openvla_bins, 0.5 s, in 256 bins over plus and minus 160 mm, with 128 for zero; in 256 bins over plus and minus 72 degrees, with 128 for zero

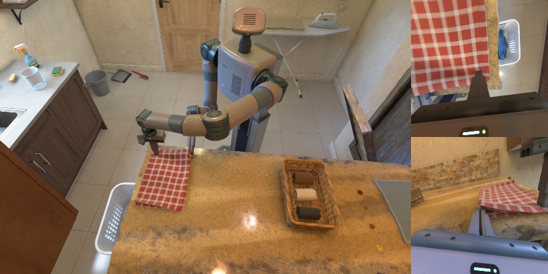R -79 80 1220, -3 88 -47, -94 14 32, 4. L -262 83 1227, 1 64 77, -100 -6 7, 0. Camera 1013, -1 -64 -77

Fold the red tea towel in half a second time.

129 127 128 127 138 120 12 128 128 128 128 128 128 0
